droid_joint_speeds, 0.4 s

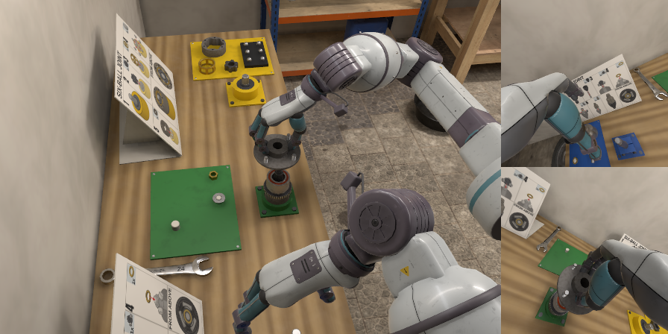R joints -20 81 84 127 76 -86 42, 550 -521 1037, 3 0 -100, 96 -26 3, 45, tips 21 23 153, 34 88 155, 9 89 154. L joints 149 25 -79 103 79 -98 76, 706 -57 1178, 0 0 -100, -100 0 0, 119, tips 21 14 152, 30 -130 154, 6 -130 154. Torso joints 282. Base. Camera 857 223 1876, -20 -62 -76, -96 30 1

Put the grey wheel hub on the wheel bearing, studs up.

[-0.16, -0.06, 0.14, 0.05, 0.00, 0.04, 0.00, 0.75, 0.000, 0.000, 0.000, 0.000, 0.000, 0.000, 0.000, 0.000, 0.000, 0.00, 0.00, 0.00, 0.00, 0.00, 0.00, 0.00, 0.00, 0.000, 0.000, 0.000, 0.000, 0.000, 0.000, 0.000, 0.000, 0.000, -0.001, 0.000, 0.000, 0.000]
